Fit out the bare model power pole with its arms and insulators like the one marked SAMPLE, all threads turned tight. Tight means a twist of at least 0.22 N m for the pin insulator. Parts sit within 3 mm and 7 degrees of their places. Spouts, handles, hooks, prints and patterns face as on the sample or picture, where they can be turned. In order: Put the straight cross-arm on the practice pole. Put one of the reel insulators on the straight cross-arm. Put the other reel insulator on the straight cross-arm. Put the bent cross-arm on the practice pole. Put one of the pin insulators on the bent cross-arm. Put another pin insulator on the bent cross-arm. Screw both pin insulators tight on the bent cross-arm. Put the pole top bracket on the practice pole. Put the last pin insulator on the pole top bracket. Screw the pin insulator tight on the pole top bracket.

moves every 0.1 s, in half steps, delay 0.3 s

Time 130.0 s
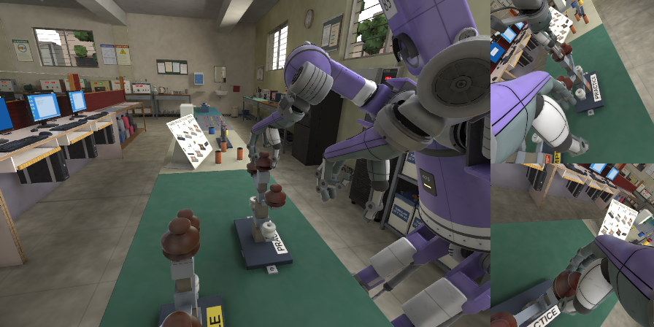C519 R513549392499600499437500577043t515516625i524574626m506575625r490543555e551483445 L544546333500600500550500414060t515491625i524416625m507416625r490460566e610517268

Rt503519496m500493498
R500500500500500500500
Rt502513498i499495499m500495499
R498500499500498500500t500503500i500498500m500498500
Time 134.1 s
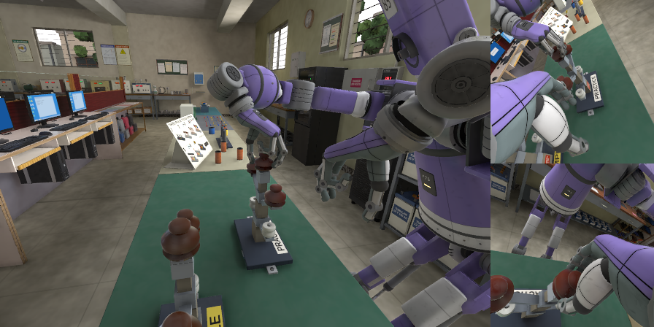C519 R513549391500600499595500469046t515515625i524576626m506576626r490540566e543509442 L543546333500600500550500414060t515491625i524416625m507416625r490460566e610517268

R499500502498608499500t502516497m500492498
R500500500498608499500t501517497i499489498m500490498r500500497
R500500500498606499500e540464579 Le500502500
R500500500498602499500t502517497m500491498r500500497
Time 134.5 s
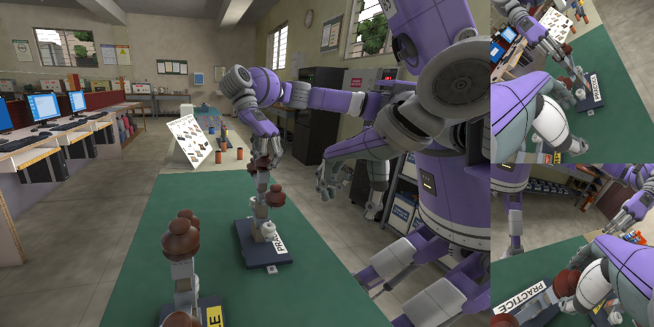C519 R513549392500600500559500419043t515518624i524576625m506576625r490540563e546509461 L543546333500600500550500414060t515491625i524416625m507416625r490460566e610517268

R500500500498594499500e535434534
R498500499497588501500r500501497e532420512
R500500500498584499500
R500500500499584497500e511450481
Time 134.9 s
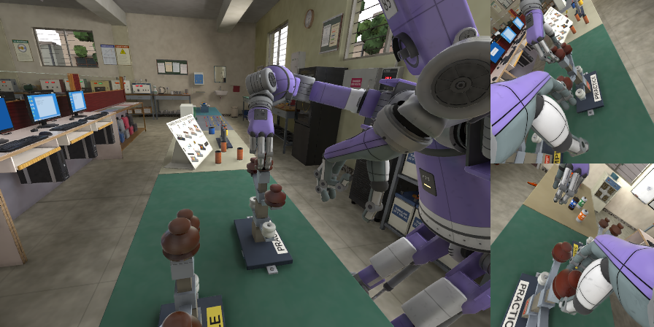C519 R513549392500600500485500401043t514518624i525575625m506575625r490540560e553502478 L544546333500600500550500414060t515491625i524416625m507416625r490460566e610517268

R500500500501588498500t503518497r500501498e492488477
R500500500500592500500e481502466
R498500499500598500500
R498500499500606500500e480470419
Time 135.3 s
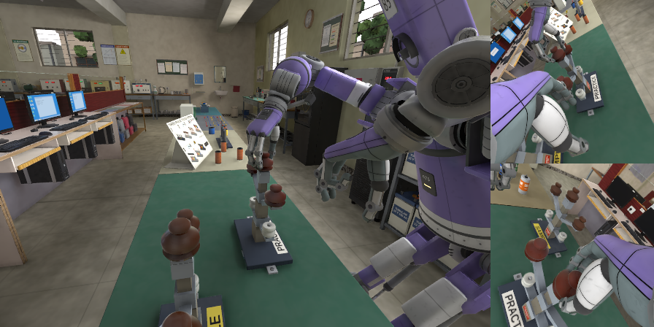C519 R513549392500600499429500429043t514517624i525575625m506575625r490541558e558487478 L544546333500600500550500414060t515491625i524416625m507416625r490460566e610517268

R498500499500608500500
R498500499500608500500e483478398
R498500499501608498500
R498500499501608498500e487500402
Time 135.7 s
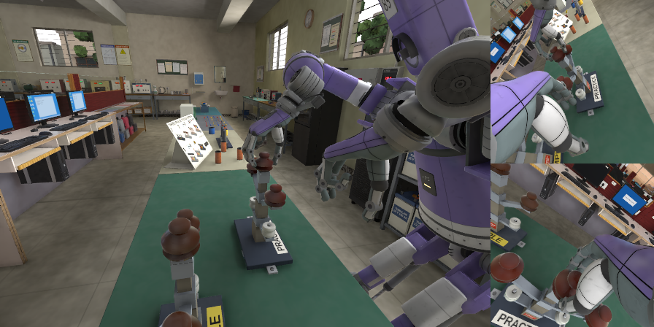C519 R513549392500600499400500492043t514517624i524575625m506574625r490542556e555485467 L544546333500600500550500414060t515491625i524416625m507416625r490460566e610517268

R500502500501608498500e492504405
R500500500501602498500
R501500498501570498500t505519497i498492499r500501500e497512445
R501500498501528498500
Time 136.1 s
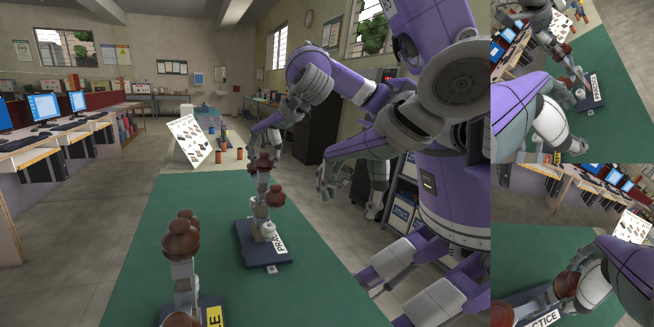C519 R513549392500600498425501566043t513516624i524574625m506574625r490542556e551482446 L544546333500600500550500414060t515491625i524416625m507416625r490460566e610517268

hold
hold
R500502500501498498500t503515498i499493499m500494499
R500502500501494498500t501506500i500497500m500498500
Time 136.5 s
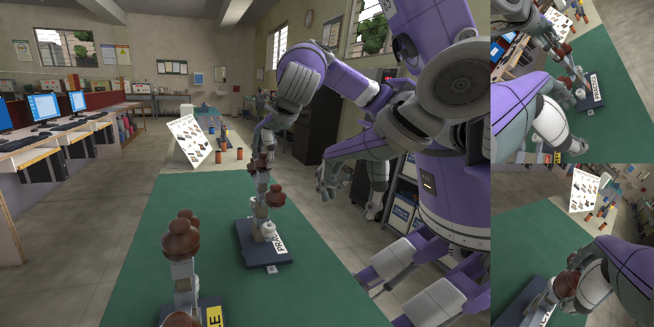C519 R513549392499600499465501594043t514517624i524575625m506574625r490543556e551483435 L543546333500600500550500414060t515491625i524416625m507416625r490460566e610517268

R500500500500480500500t500499500i500501500m500501500
R498500499500462500500t499499500i500501500m500501500
R498502499500432500500t499498500i500502500m500502500
R500502500500406500500t499498500i500502500m500502500
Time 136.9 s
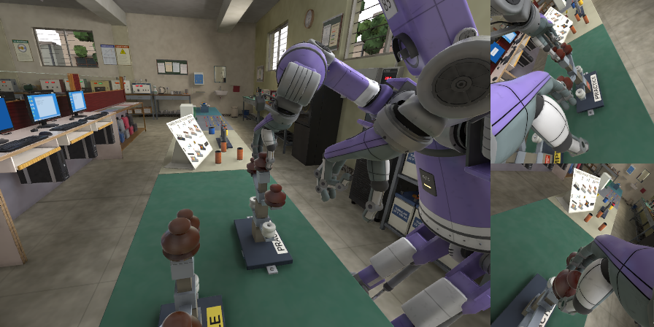C519 R513549392500600499464500593043t515516625i524575626m506574625r490543556e551484435 L544546333500600500550500414060t515491625i524416625m507416625r490460566e610517268

R500500500500394500500t500495500i500505500m500506500r500499501e502510596
R500500500500394500500t500496500i500505500m501507500r500498505
R500500500500392500500t500498500m500505500r500499505e511524604
R501500498498392499500r500499505e519524599
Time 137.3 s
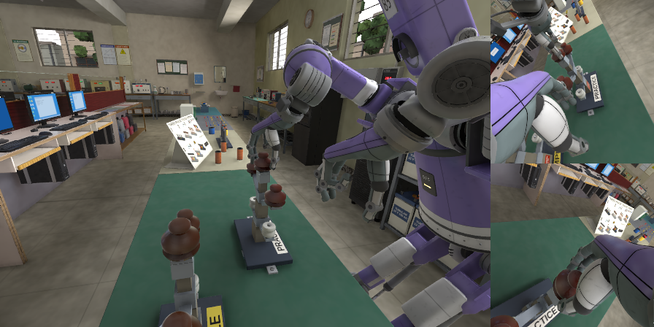C519 R513549392500600499425500566048t515514625i524578626m506577625r490543556e552482446 L544546333500600500550500414060t515491625i524416625m507416625r490460566e610517268

R500500500498392499500r500499505
R499500502499396502500r500499505e519536578
R499500502499402502500
R500500500498410499500
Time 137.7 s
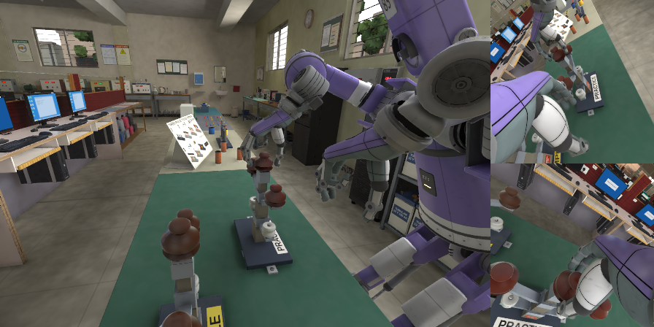C519 R513549391500600500400500492057t514511625i524582626m506583625r490541561e554486467 L543546333500600500550500414060t515491625i524416625m507416625r490460566e610517268

R498502499498414499500
R498500499500414500500e484568507
R497500501500410500500e476586490 Le498500499
R499502502500402500500
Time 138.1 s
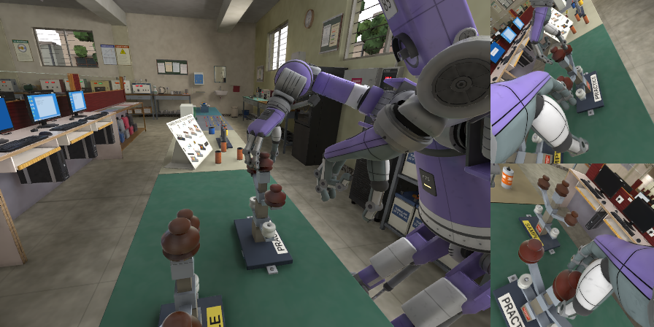C519 R513549392500600500431500427057t514511625i524582626m506583625r490540566e556495480 L544546333500600500550500414060t515491625i524416625m507416625r490460566e610517268

R500502500499394502500
R501500498499392502500
R501500498500390500500
R500500500502390501500e470492392
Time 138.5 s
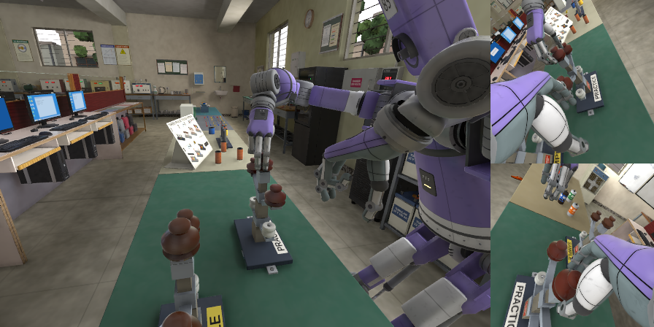C519 R513549392500600500492500400057t514511625i524582626m506583625r490540566e552510478 L543546333500600500550500414060t515491625i524416625m507416625r490460566e610517268

R500500500501390503500
R500500500502390504500e487476379
R501500498503404502500e499470393
R500498500503446502500
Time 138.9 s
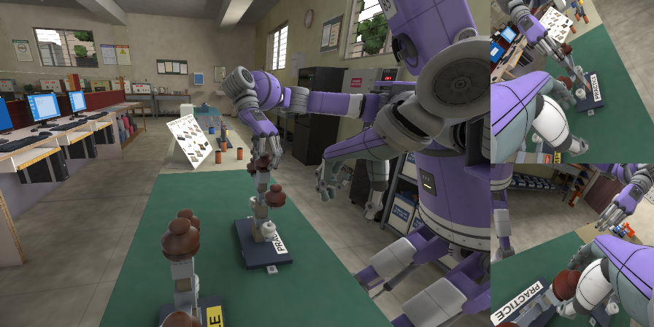C519 R513549392501600498565498424057t514511625i524582626m506583625r490540566e545514459 L543546333500600500550500414060t515491625i524416625m507416625r490460566e610517268

hold
hold
hold
R498500499502502501500t501503500i500497500m500496500
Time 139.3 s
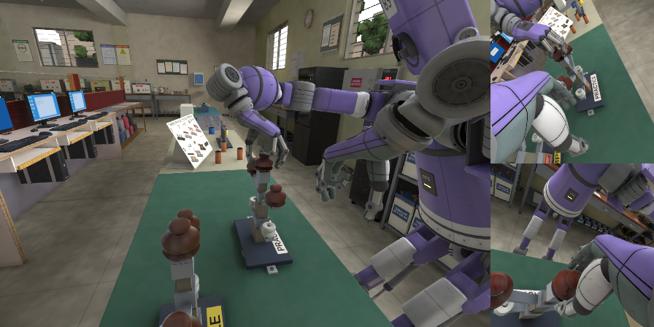C519 R514549391501600498598498478057t514511625i524582626m506583625r490540566e543510439 L543546332500600500550500414060t515491625i524416625m507416625r490460566e610517268

R500500500502504501500t501504500i500496500m500495500
R500500500500506500500t501504500i500496500m500495500
R500500500500510500500t500504500i500495500m500495500
R500500500500526500500t500504500i500495500m500495500
